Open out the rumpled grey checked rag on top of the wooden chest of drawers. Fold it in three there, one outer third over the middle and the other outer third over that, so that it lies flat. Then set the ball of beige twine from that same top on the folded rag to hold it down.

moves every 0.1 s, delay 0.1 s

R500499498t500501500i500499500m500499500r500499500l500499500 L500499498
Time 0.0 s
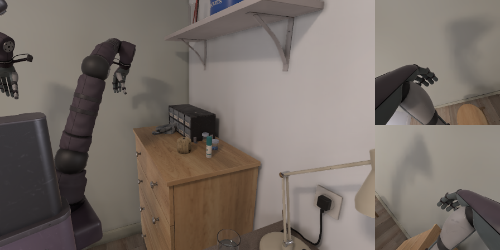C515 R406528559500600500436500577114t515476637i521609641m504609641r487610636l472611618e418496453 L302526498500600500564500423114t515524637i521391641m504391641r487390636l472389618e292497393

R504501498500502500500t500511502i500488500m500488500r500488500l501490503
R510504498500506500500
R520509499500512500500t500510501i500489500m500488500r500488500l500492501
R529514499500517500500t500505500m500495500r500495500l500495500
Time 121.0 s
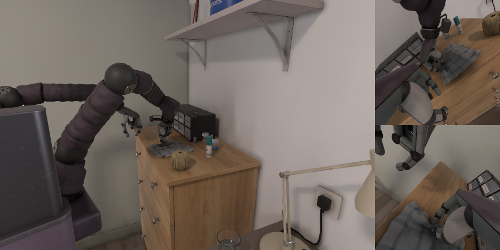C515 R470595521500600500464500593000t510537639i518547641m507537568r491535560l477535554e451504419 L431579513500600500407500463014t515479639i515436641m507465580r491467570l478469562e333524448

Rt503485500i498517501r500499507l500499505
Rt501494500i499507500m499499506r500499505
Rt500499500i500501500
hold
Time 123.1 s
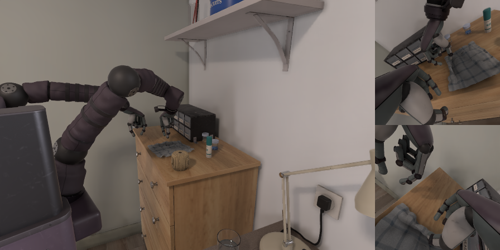C515 R475583525502600501454500589014t515521640i515564641m506535580r491532570l478532562e453506420 L439578515503600495426499433014t515479639i515436641m507465580r491467570l478469562e342520443

R517498510502487498500 L517500503498474497500
R517498510502487498500 L517500503499474497500
R517498510502487498500 L517501503499474497500
R516498509501488497500 L518502503499474497500
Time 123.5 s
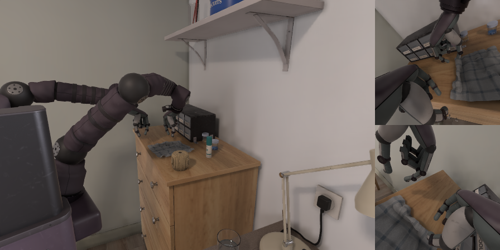C515 R480583527504600503443500582014t515521640i515564641m506535580r491532570l478532562e459512423 L444579516508600494444499417014t515479639i515436641m507465580r491467570l478469562e351519438

R514499508501489498500 L518503503499474496500
R512500507501491498500 L518505503499474496500
R510502506501493499500 L517506503500474496500
R506503504501495499500 L517508502500474496500
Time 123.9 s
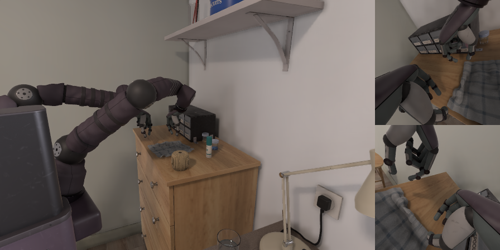C515 R485583530506600505433500575014t515521640i515564641m506535580r491532570l478532562e464517427 L450580517513599496470500405014t515479639i515436641m507465580r491467570l478469562e361521434

R504504502501496499500 L517510502500474496500
R502504501 L515510501500477497500
R501503501 L512509501500481497500
R499502500 L507506500501488498500
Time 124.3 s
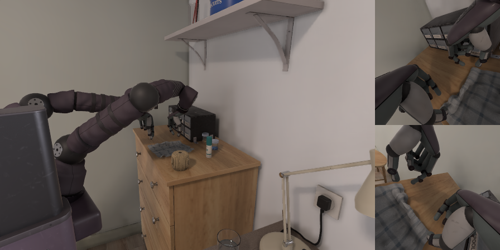C515 R487584532506600506430500571014t515521640i515564641m506535580r491532570l478532562e466519429 L457583518518598500500500400014t515479639i515436641m507465580r491467570l478469562e372528431

hold
hold
L499500499500499500500
R499499500 L499500499
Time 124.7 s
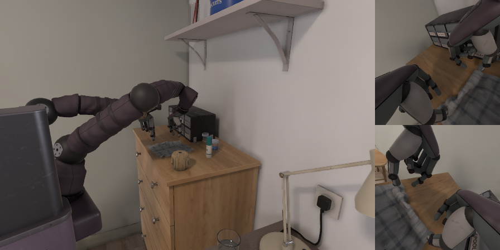C515 R487585532506600506429500571014t515521640i515564641m506535580r491532570l478532562e466520429 L458584519519598502508500400014t515479639i515436641m507465580r491467570l478469562e376532429

hold
hold
R493499496497501502500 L495501498500502500500t500497501i500504500
R486499492495502505500 L490503497500505500500t500496501i500505500e486485505
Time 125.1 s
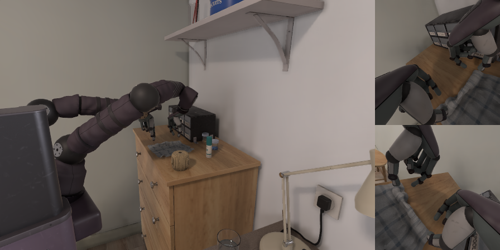C515 R487585532506600506429500571014t515521640i515564641m506535580r491532570l478532562e466520429 L458584519519598502508500400014t515479639i515436641m507465580r491467570l478469562e377533429

R477501486492504508500 L486507497500507500500t500498500i500503499e479479506
R472503483490505510500 L484510496500507500500t500492498i501508497m500500498r500500499l500499499
R473510483490505510500 L487518496500506500500t500498500i500502500m500500501r500500501l500500501
R478517486492504509500 L491524497i500500501m500500501l500500501
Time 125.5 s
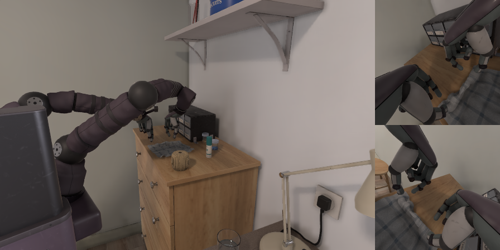C515 R480586527498600498432500574014t515521640i515564641m506535580r491532570l478532562e465518428 L455587518519598500501500400004t515473639i515443639m507465579r491467569l478468562e371527430

R485520491495503506500 L496525498
R491519495 L498521499t500501500
R495512498 L499513499
R497506499
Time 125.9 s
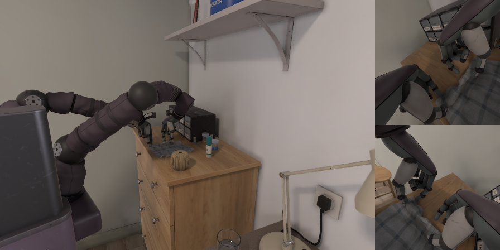C515 R476592524491599492435500576014t515521640i515564641m506535580r491532570l478532562e465518428 L454594517519598500499500400006t515474640i515441641m507465580r491467571l478469563e369526431

L499502499
hold
hold
Rt500505500i500495500 Lt500495500i500505500
hold
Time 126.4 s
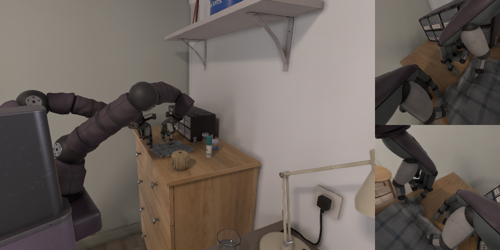C515 R475593524491599492435500576014t515521640i515564641m506535580r491532570l478532562e465519428 L454595517519598500499500400006t515474640i515441641m507465580r491467571l478469563e369526431

Rt500505500i500495500 L499501500t500495500i500506500
Rt500504500i500495500 Lt500495500i500506500
Rt500504500i500495500 Li500506500
Rt500504500i500494500 Lt500496500i500506500
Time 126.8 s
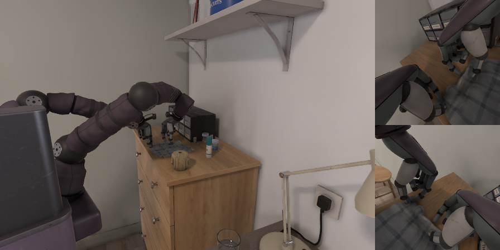C515 R475593524491599492435500576004t515527640i515558641m506535579r491532570l478532562e465519428 L454595517519598500499500400000t516468640i515449641m507465580r491467571l478469563e370526431

Rt500505500i500494500 Lt499496500i500506500
Rt500505500i500494500 Lt499495500i500507499
Rt500505500i500494500 Lt500494500i501507499
Rt500505500i500494500 Lt500494498i501507497m500500499r500500499
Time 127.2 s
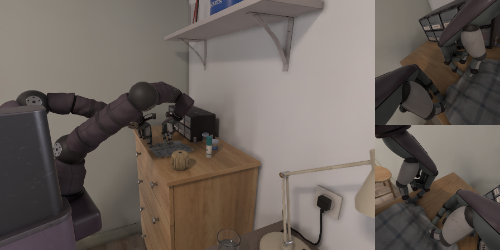C515 R476593524491599492435500576000t515533640i515551641m506535580r491532570l478532562e465519428 L454595517519598500499500400000t515467641i515452642m507465580r491467571l478469563e370526431

Rt500505500i500494500 L498502499t501487496i503514494m500500497r500500497l500499497
Rt500506499i500493499 Lt501481493i504520490m500500496r500500496
Rt501507499 Lt501479493i504521490m500500496r500500496l500500497
Rt501508498i502491497 Lm500500496r500500496l500499497
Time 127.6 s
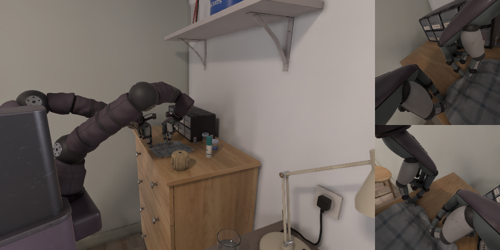C515 R475593524491599492435500576000t514534641i515548643m506535580r491532570l478532562e465519428 L454595517519598500499500400000t515467641i515453642m507465577r491467567l478468560e370526431

Rt502514495i503485493m500500497r500501497l500500498 Lm500500496r500499496l500499497
Rt502520493i504479490m500500496r500500496l500500497 Lm500500496l500499497
Rt502521493i504479489m500500496r500500496 Lm500500496r500499497l500499497
Rm500500496r500501496l500501497 L499502498m500500496r500499497l500499497
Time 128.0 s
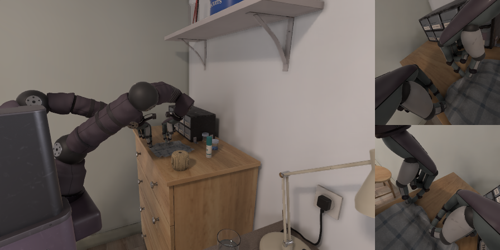C515 R475593524491599492435500576000t515533641i515547642m506535577r491532567l478532560e465519428 L454595517519598500499500400000t515467641i515453642m507464573r491466563l478467557e370526431

Rm500500496r500501496l500501497 Lm500500496r500499497l500499497
Rm500500496l500501497 L500502497m500500496r500499497l500499497
Rm500500496r500501497l500501497 Lm500499497r500499498
Rm500500496r500501497l500501497 L500502496m500499497r500498498l500499499
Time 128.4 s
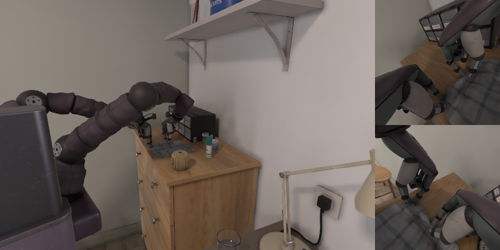C515 R475593524491599492435500576000t515533641i515547642m507536572r491533563l478533556e465519428 L454595517519598500499500400000t515467641i515453642m507464568r491465559l477465553e370526431

Rm500500496r500501497
Rm500501496r500501497l499501498 L500502497
Rl499501498 L500502497
Rm500501497r500502498
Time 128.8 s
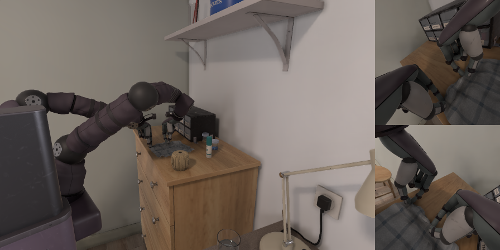C515 R475593524491599492435500576000t515534641i515547642m507537568r491535559l477535553e465519428 L454595517519598500499500400000t515467641i515453642m507463566r491463557l477465552e370525431

R499499499500500501500l500501499 L500501498
R500497498504500503500 L500495496501500500500
R502495495509500506500 L501489494503500500500
R504491491514500508500 L503483491505500500500
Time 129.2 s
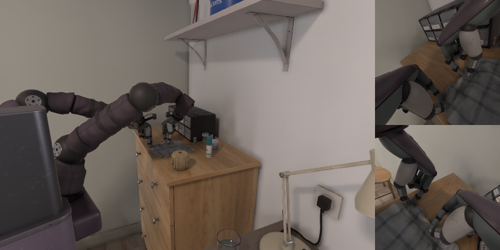C515 R475592524490599494435498576000t515534641i515547642m507538566r491536557l477536552e466519427 L454595516519598500499500400000t515467641i515453642m507463566r491463557l477465552e370525431

R506489488517500510500 L504479490507500501500
R507488485519500510500 L505482487507500501500
R508489484520500511500 L506484485508500501500
R508491483519500510500 L506488484508500501500
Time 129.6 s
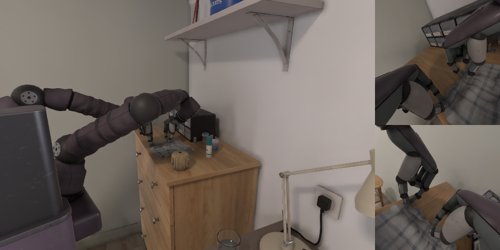C515 R477589521480597512436478574000t515534641i515547642m507538566r491536557l477536552e469527417 L456589513518598507499507400000t515467641i515453642m507463566r491463557l477465552e370521426

R508493484517500510500 L506490485508500501500
R505495489 L504494489
R503498494506500504500
R500499498
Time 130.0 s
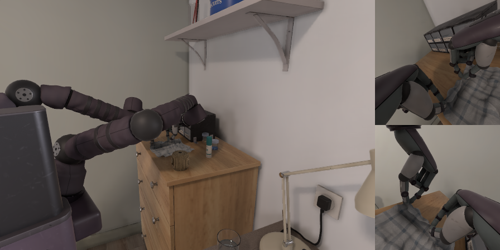C515 R479587518471591528439460568000t515534641i515547642m507538566r491536557l477536552e471538407 L458586509517597514499515401000t515467641i515453642m507463566r491463557l477465552e372517420

hold
hold
R502501494502500501500 L501502495501500500500
R505504489505500503500 L504505490
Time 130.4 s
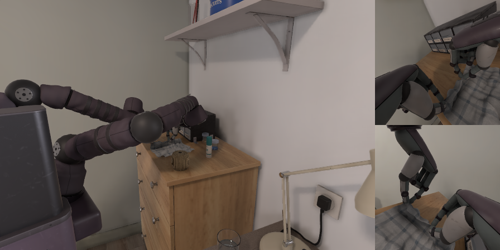C515 R479587518470591529439458568000t515534641i515547642m507538566r491536557l477536552e471539406 L458586509517597515499515401000t515467641i515453642m507463566r491463557l477465552e372517420

R507508484506500503500 L507509485502500501500
R508511483506500503500 L508512484
R507512485 L507514485
R505512488 L504514489e506505498
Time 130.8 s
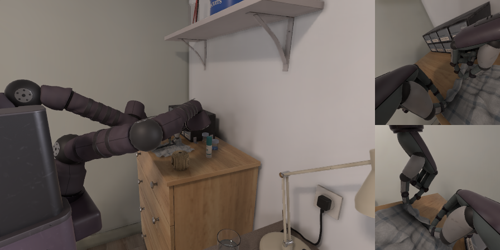C515 R482589513467588534441452565000t515534641i515547642m507538566r491536557l477536552e471544402 L461589505516597517499517401000t515467641i515453642m507463566r491463557l477465552e374516417

R503509493 L502511493
hold
hold
hold
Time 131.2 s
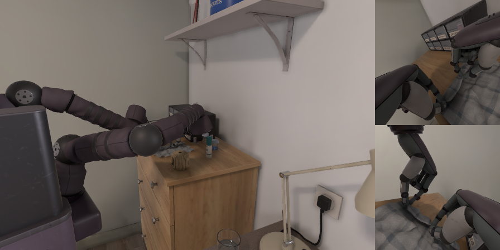C515 R483592511467587535441451565000t515534641i515547642m507538566r491536557l477536552e471547400 L462592502516597517499517401000t515467641i515453642m507463566r491463557l477465552e376517416

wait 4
R498498500
hold
hold
Rt501516495i503485492m500500501r500499501l500499501 Lt501484495i503516492m500500501r500501501
R499498501t501496499i501505498m500500502r500498505l501498504 Lt500504499i501495498m499501506r500503505l500502504
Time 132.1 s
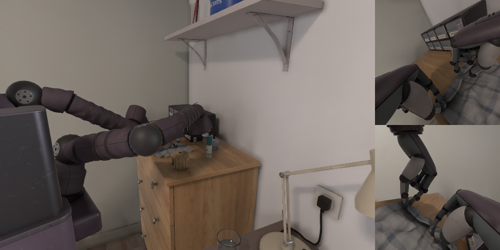C515 R483592511467587535441451565000t515534641i515547642m507538566r491536557l477536552e471547400 L462592502516597517499517401000t515467641i515453642m507463566r491463557l477465552e376517416

R499497501t500473500i500524499m500499507r500498506l500499507 L498498500t500526500i500472499m499502512r500501508l500502505
R499494501t500465499i500529499m500498508r500496509l501497508 L498496500t500535500i499466499m499501508r500503510l501504508
R498488500498501498500t500470499i500531500r500497508l500498507 L498489500t500529499i500469499m500500503r500502508l500502507
R498481501495502496500m500499507r500499506 L499482500i501486499m500500504
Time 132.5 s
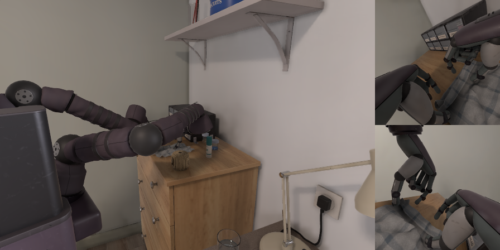C515 R483591511467587535441451565030t515509640i515572641m507536573r491532566l478533560e471547400 L462592502516597517499517401035t515494641i514424641m506464576r491467567l478468559e376517416

R501477504491504492500t500493499m500499506 L500477501498500499500t500503499i501495500
R504477508488505489500t500499500 L501477502495501499500
R510483513485507486500t500501500 L502483503492502498500
R515491516483508485500 L502490505489502498500
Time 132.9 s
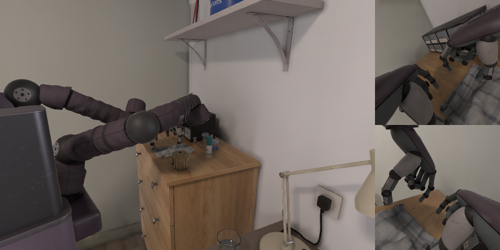C515 R484586512473592529440460570046t515498639i515584641m507535579r491532570l478532563e469538402 L462586502516597515499516401046t515501639i515415641m506465579r491468570l478468562e374516417

R518497518483508485500 L503496505488502498500
R517500517485507487500 L503498505489502498500
R511500512489504491500 L502499503492502499500
hold
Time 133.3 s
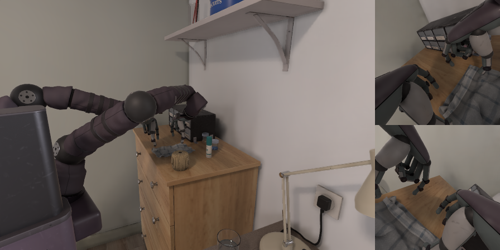C515 R491585516491599512443485581045t515500639i515584641m507535580r491532570l478532563e466525412 L464584503519598502497503400046t516501639i515415641m506465580r491468570l478468562e373520422

hold
R500499500
hold
hold
Re504507498
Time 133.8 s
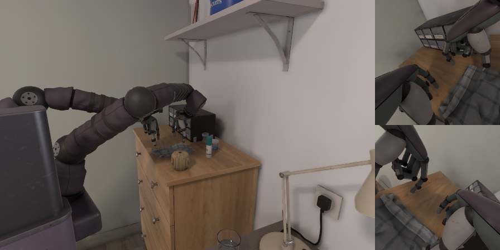C515 R492585517494599508443490582045t515500639i515584641m507535580r491532570l478532563e465522416 L464584503519598499496500400046t516501639i515415641m506465580r491468570l478468562e373522424

Re509518494
Re514528490
Re517536489
Re517539490
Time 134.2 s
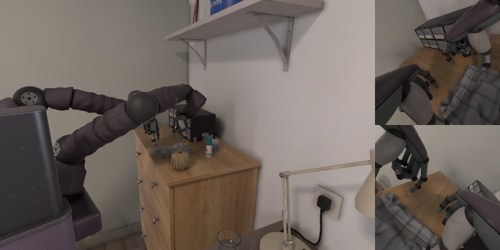C515 R492585517494599508443490581045t515500639i515584641m507535580r491532570l478532563e467525414 L464584504519598499496500400046t516501639i515415641m506465580r491468570l478468562e373522424

Re517542492
Re514537495
hold
hold
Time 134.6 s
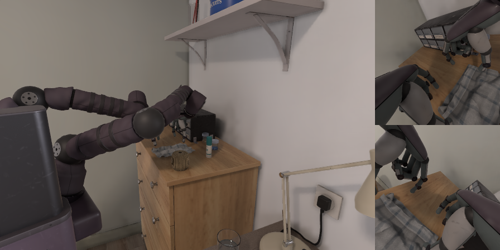C515 R492585517494599508443490581045t515500639i515584641m507535580r491532570l478532563e472537411 L464584504519598499496500400046t516501639i515415641m506465580r491468570l478468562e373522424

hold
hold
hold
R502504494 L503504494503500499500
R505509489499500499500 L507510488506500499500
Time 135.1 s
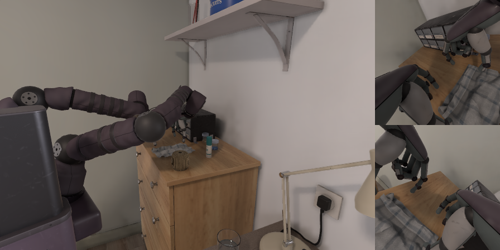C515 R492585517494599508443490582045t515500639i515584641m507535580r491532570l478532563e473540411 L464584504519598499496500400046t516501639i515415641m506465580r491468570l478468562e373522424

R507517486 L509518485507500499500
R506522487 L508524486507500500500
R504523491499500499500 L505525492
R501520496 L502522496
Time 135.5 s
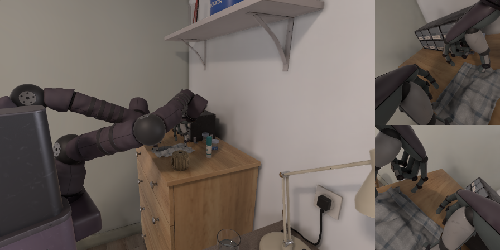C515 R495590513495600508443491582045t515500639i515584641m507535580r491532570l478532563e473542408 L467590500519598506496507400046t516501639i515415641m506465580r491468570l478468562e375520420

R499513499 L500514499
hold
R498502500
hold
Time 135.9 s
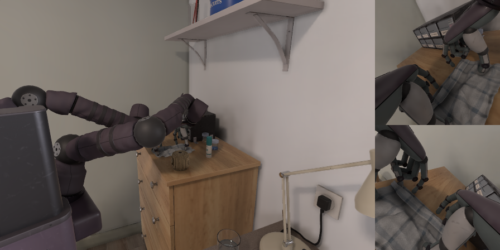C515 R495594513495600507443491582045t515500639i515584641m507535580r491532570l478532563e473544407 L468594499519598508496509400046t516501639i515415641m506465580r491468570l478468562e377521419

hold
Lt499500500
hold
R499500500t500504500i500495500 L498501499t500496500i500505500
R500501499499500499500 L498501498499500500500t500496500
R500501498t500504500i500495500 L498502497498500500500i500505500
R501501498t500504500 L498502497t500496500i500505500
